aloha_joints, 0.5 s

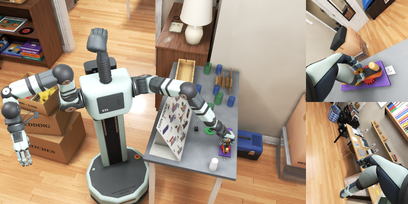R joints 157 -9 -81 109 -76 -27 -11, 382 -411 406, 0 0 -100, 100 0 0, 81, tips 13 -10 103, 18 89 104, 3 90 105, -11 90 102. L joints 120 28 -29 87 16 -4 44, 421 616 68, -1 1 -100, -11 -99 -1, 17, tips 14 -27 104, 20 -54 105, 5 -58 105, -8 -34 53. Torso joints 756. Base. Camera 1174 -142 1382, -66 25 -71, 33 94 1
[2.100, 0.486, -0.498, 1.526, 0.271, -0.067, 0.767, 0.21, 0.014, -0.027, 0.104, 0.020, -0.054, 0.105, 0.005, -0.058, 0.105, -0.008, -0.034, 0.053, 2.740, -0.149, -1.414, 1.898, -1.326, -0.463, -0.194, 1.00, 0.013, -0.010, 0.103, 0.018, 0.089, 0.104, 0.003, 0.090, 0.105, -0.011, 0.090, 0.102, 0.756, 0.000, 0.000, 0.000]

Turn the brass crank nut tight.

[2.156, 0.701, -0.789, 1.474, -0.579, 0.100, -0.268, 0.02, 0.014, -0.045, 0.096, 0.019, -0.047, 0.102, 0.005, -0.048, 0.102, -0.008, -0.034, 0.049, 2.738, -0.150, -1.411, 1.895, -1.325, -0.462, -0.190, 1.00, 0.013, -0.010, 0.103, 0.018, 0.089, 0.104, 0.003, 0.090, 0.105, -0.011, 0.090, 0.102, 0.756, 0.000, 0.000, 0.000]
